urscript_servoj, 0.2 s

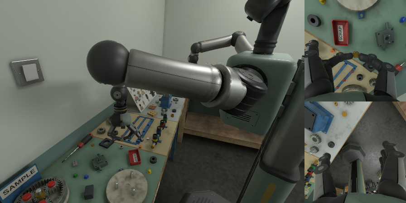R joints 136 56 -139 114 -74 18 -102, 471 -364 175, 0 -1 -100, -48 -88 1, 126, tips 0 -75 145, 23 74 147, 0 74 147, -23 74 147. L joints 113 50 -125 107 -77 10 15, 473 338 91, -11 10 -99, 62 79 1, 12, tips 0 17 129, 23 -91 138, 0 -12 131, -23 -96 135. Torso joints 720. Base. Camera 26 685 553, 56 -72 -42, -78 -63 3
servoj([2.3757, 0.9826, -2.4207, 1.9814, -1.2843, 0.3140, -1.7790]) # right
rq_move(0) # right
set_thumb([0.000, -0.075, 0.145]) # right
set_index([0.023, 0.074, 0.147]) # right
set_middle([0.000, 0.074, 0.147]) # right
set_ring([-0.023, 0.074, 0.147]) # right
servoj([1.9699, 0.8757, -2.1858, 1.8728, -1.3503, 0.1788, 0.2583]) # left
rq_move(231) # left
set_thumb([0.000, 0.017, 0.129]) # left
set_index([0.023, -0.091, 0.138]) # left
set_middle([0.000, -0.012, 0.131]) # left
set_ring([-0.023, -0.096, 0.135]) # left
set_torso([0.720])
set_base([0.000, 0.000, 0.0000])

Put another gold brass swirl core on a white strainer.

servoj([2.3765, 0.9833, -2.4206, 1.9818, -1.2844, 0.3141, -1.7792]) # right
servoj([1.9963, 0.7735, -2.1983, 1.9826, -1.3164, 0.2260, 0.4406]) # left
rq_move(255) # left
set_thumb([0.000, 0.015, 0.128]) # left
set_index([0.023, -0.092, 0.138]) # left
set_middle([0.000, -0.009, 0.129]) # left
set_ring([-0.023, -0.095, 0.136]) # left
set_base([0.000, 0.000, -0.0002])
